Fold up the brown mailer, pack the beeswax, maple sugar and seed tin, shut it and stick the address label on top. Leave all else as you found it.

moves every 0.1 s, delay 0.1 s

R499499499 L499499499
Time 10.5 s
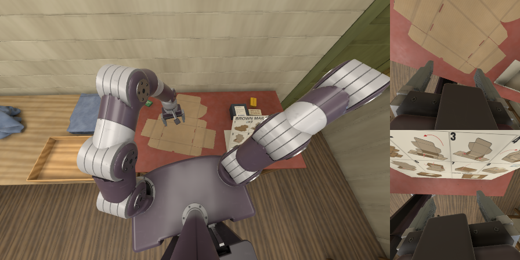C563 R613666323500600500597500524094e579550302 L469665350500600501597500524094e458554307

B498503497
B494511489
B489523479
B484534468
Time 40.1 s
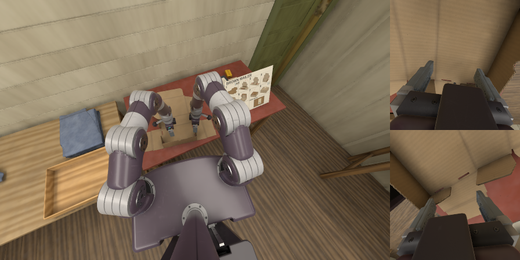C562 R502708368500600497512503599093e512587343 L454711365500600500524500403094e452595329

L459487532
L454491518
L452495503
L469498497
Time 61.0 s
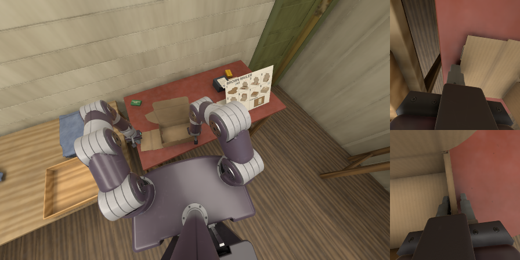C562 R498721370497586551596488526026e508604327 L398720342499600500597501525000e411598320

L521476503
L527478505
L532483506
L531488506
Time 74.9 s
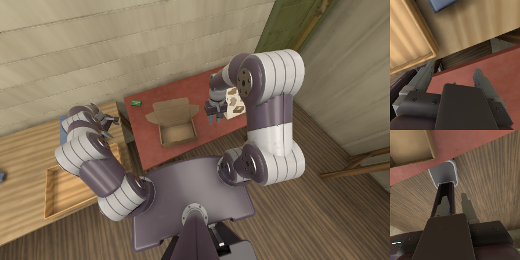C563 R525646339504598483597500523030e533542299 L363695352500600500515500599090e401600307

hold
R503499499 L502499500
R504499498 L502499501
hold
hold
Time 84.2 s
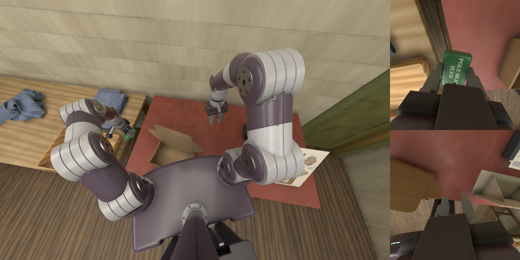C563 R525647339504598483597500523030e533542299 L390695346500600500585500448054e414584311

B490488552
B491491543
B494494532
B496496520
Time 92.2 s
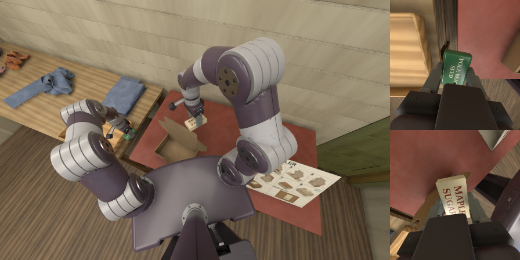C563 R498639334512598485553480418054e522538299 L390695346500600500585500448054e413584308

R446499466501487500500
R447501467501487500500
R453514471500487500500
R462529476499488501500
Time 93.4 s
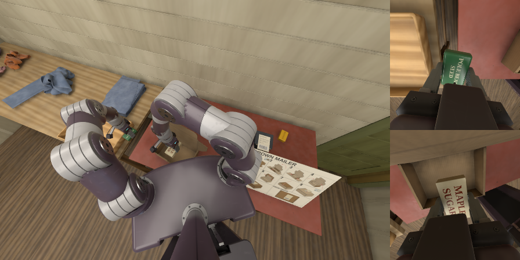C563 R468688317509599495585489448054e488565304 L391696346500600500585500448054e414584308

R502535500505500508500
hold
hold
hold
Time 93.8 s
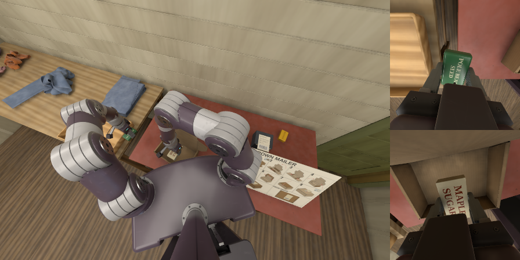C563 R468700317500600500586500448054e484576306 L391696346500600500585500448054e414584307

R501519504
R500540508500501500500
R501550506
R501547502
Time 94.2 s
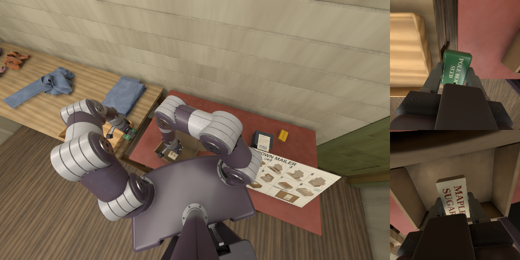C563 R468711319501600500585499448054e482584309 L390695346500600500585500448054e414584308

R502535499
R502520498501500501510
R501508499501500501509
hold
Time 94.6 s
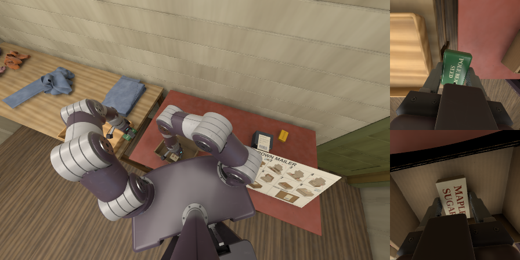C563 R468724319501600500585500448064e480598311 L391695346500600500585500448054e414584308

hold
hold
hold
R501496499
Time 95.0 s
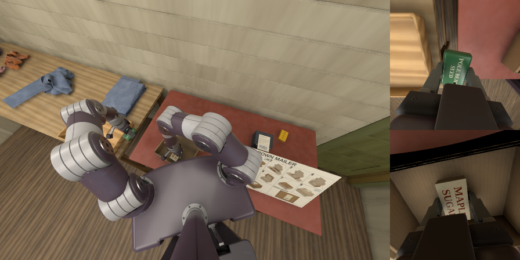C563 R468725319500600500585500448063e480599311 L391696346500600500585500448054e414584307

R501477499
R501457499
R501448499
R502446499499500499500
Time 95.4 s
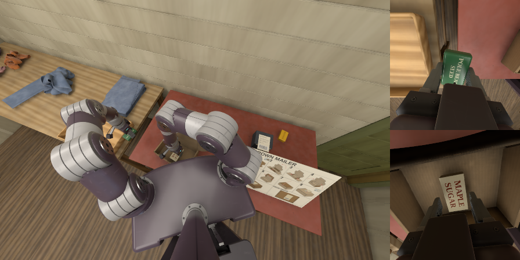C563 R468713319500600501585501448063e481590310 L391696346500600500585500448054e414585307

R501443499496500495500
R500440498494500491500
R500439498493499488500
R501438498493498488500
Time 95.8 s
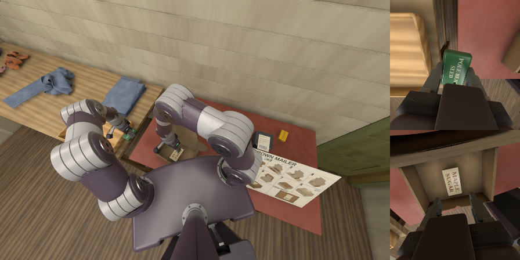C563 R467689319507600496585492448063e487570307 L390696346500600500585500448054e413585308

R501438498494494493500
R501438497496489497500
R502438498497486500500
R505440500497487500521
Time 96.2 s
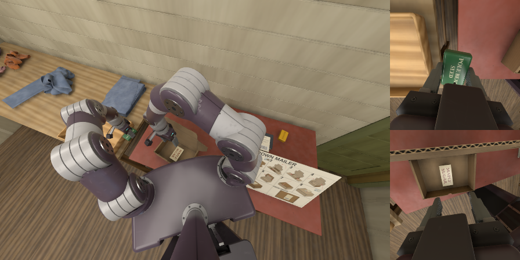C563 R467663319516598491589482459063e494554302 L391696346500600500585500448054e414585308

R517447507497491501500
R532459515497496501500
R544475524497501501500
R552490528497505500500
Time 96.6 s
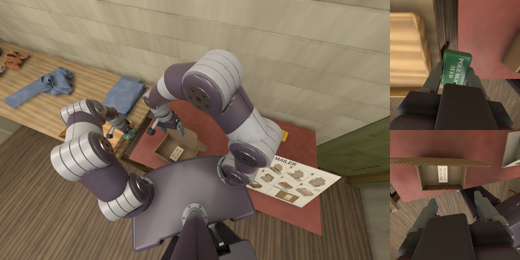C562 R476643323514598489594483469084e508542297 L391696346500600500585500448054e414585308

R554498529497508501500
R554499529498509501500e523494514 Le500501500
R555499530499509501500
R555499530499509501500
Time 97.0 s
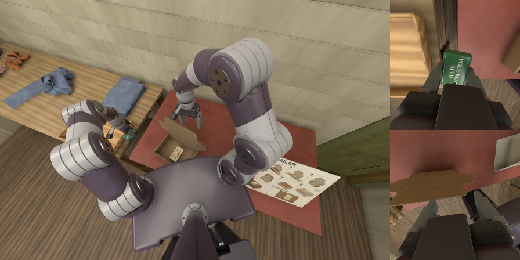C563 R498643335509598484590485459084e519540301 L390696346500600500585500448054e413586307

R556501528499509501500
R557502526500509501500
R558508521500509501500
R558513514500508502500
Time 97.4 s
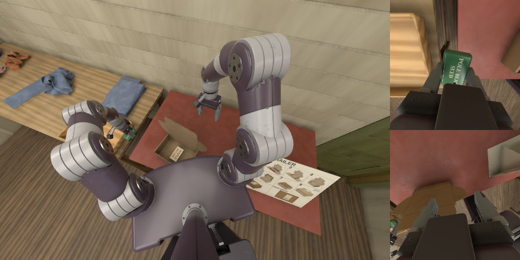C563 R521644347503598481584487448084e529540307 L390697346500600500585500448054e413586307

R559519507501507502500
R558523501501507501500
R557525498501507501500
R557525497501506502500
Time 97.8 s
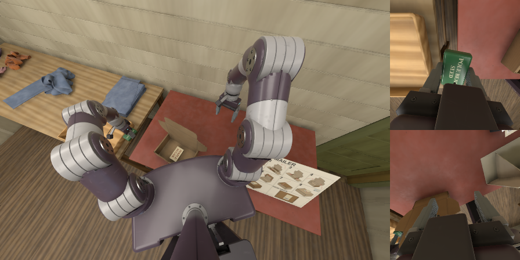C563 R545652349497598481578490439084e540543314 L390696346500600500585500448054e413586307

R557525497501505502500
R557525497501505501500
R557526498501504501500
R557526497502503501500
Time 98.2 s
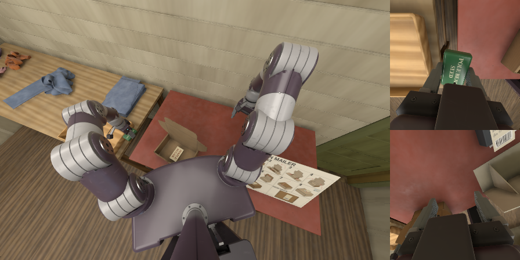C563 R568663349491598482574494433084e554550319 L390696346500600500585500448054e413586307

R557525497504502500500
R557525497507502500500
R556525497510501499500
R557525497512499497500
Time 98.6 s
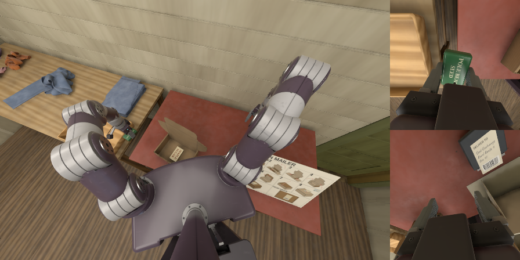C563 R591674348488599489571501430084e570560321 L390696346500600500585500448054e413586307

R557525497512498495500
R556526497513497494500
R556526497513496493500
R556525497513495492500
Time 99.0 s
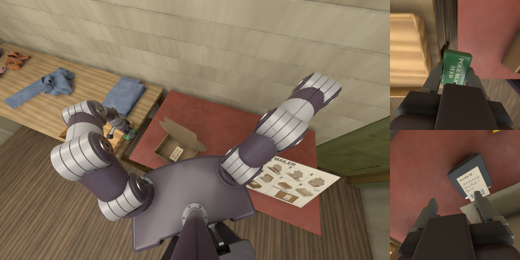C563 R615685347494600506574509433084e585570317 L390696346500600500585500448054e413586307

R556525497512494490500
R556525497512494488500
R556525497512493486500
R556524497512494484500
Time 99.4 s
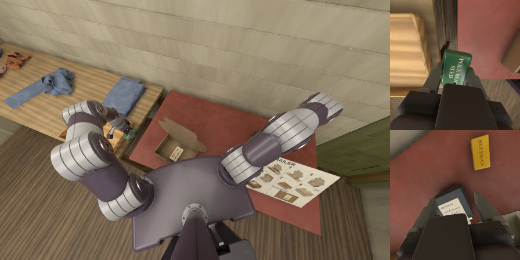C563 R638696346506597523581509442084e596583312 L390696346500600500585500448054e413586307

R556524497510499485500
R553523497508503487500
R533514497
R513504498502502496500
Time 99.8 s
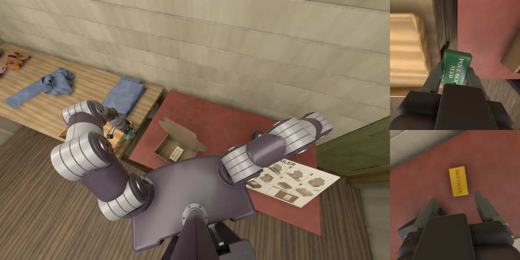C563 R660707345522591534583501444084e603604305 L390696346500600500585500448054e412586308

hold
hold
hold
hold
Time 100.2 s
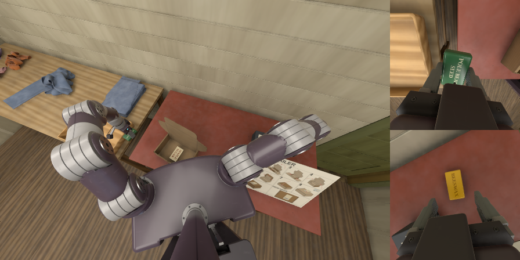C563 R661706345524591535582500443084e603604305 L390696346500600500585500448054e413586308

R504515505500500500485
R508529511500499500500
R509536513
R510534513
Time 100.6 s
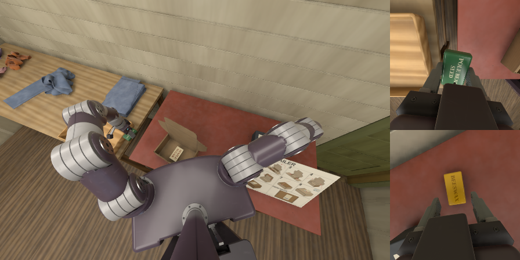C563 R664714348524591535583500444069e604611307 L390696346500600500585500448054e413586308

R507527509
R504517506501500499460
R502507503501500499460e499513502
R499503500500500500490
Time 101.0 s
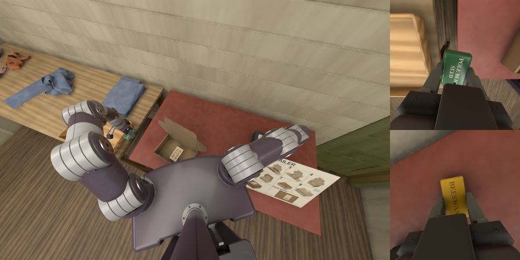C563 R667724352524591535583500444049e605628309 L390696346500600500585500448054e413585308

R499503499500500500490
R499499499500500500490
R499478499
R498453499
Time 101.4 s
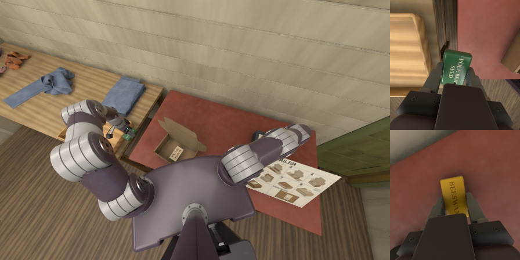C563 R666723352524591535583500444049e605627309 L390695346500600500585500448054e413585307

R495438499
R485440497
R470452496498497502500
R454467495495494503500
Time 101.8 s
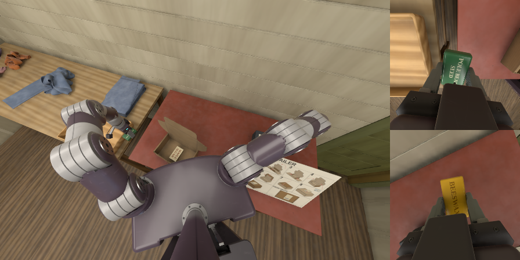C563 R663699352525590535583499444049e604603309 L390695346500600500585500448054e413585307

R445480494492491506500
R440486494489489510500
R439489493487488512500
R439490493486488511500
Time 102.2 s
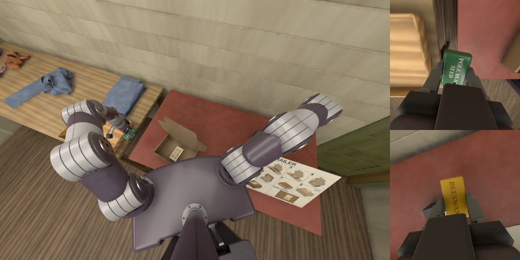C563 R637691350509597524590502457049e595581313 L390695346500600500585500448054e413585307

R439490493487488510500
R439490493487488509500
R439489493488488509500
R439489493488488509500
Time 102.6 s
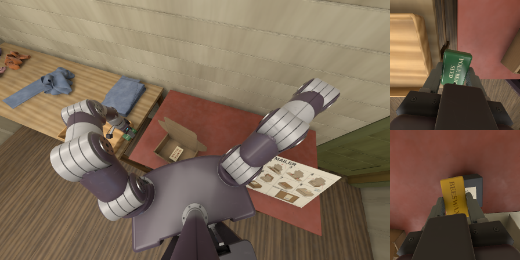C563 R615688348496600508595507470049e588575317 L390695346500600500585500448054e413585307

R439490493488488508500
R439490493489488506500
R439489493491488504500
R439489493494488502500
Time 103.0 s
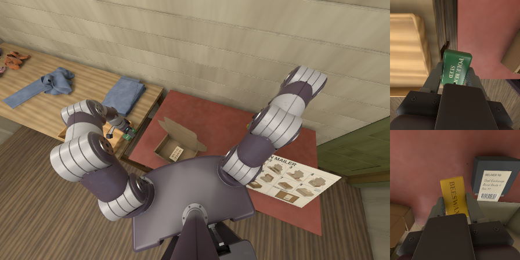C563 R590684347487599491598512486049e577569323 L390695346500600500585500448054e413585307

R438490493497488501500
R439490493499488500500
R440490493501488501500
R440489493501489501500
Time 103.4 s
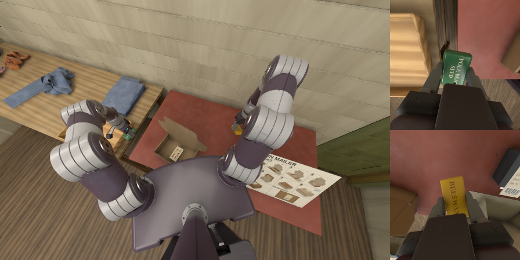C563 R564681345490598485599511503049e561562326 L390695346500600500585500448054e413585307

R440489493499489502500
R444490493497489504500
R464494495
R486497497499498502500
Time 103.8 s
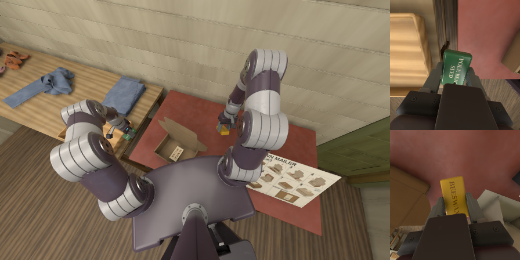C563 R541677343490598482598513518049e545557326 L390695346500600500585500448054e414585307

hold
hold
hold
B498504495
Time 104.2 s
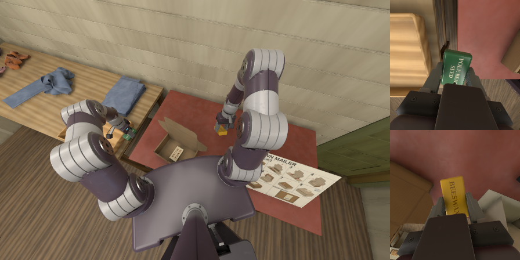C563 R539677343489598481597515518049e542557326 L390695346500600500585500448054e413585307

B494512484
B490521472
B487530461
B484538451
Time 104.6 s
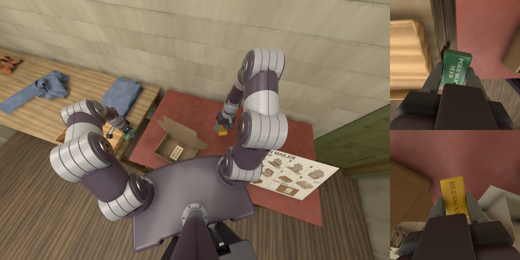C563 R539677342489598481597515518049e542557326 L390695345500600500585500448054e413585306

B481545442
R499499500 B478551434
B477556427
B476559423
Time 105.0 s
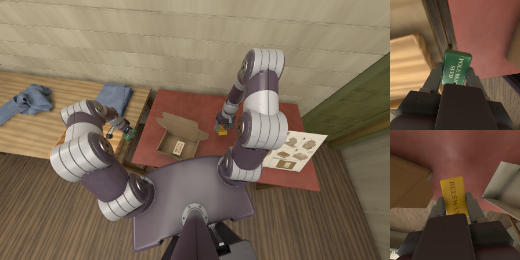C563 R539677343489598481597515518049e542557326 L390695346500600500585500448054e413585307

B475561420
B475561420
B476562420
B476560423
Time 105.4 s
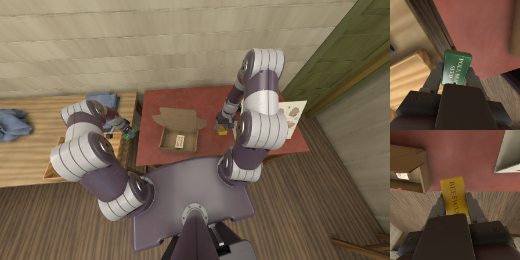C562 R539677343489598481597515518049e542557326 L390695346500600500585500448054e413585308

B477555428
B479551434
B481545441
B484538451
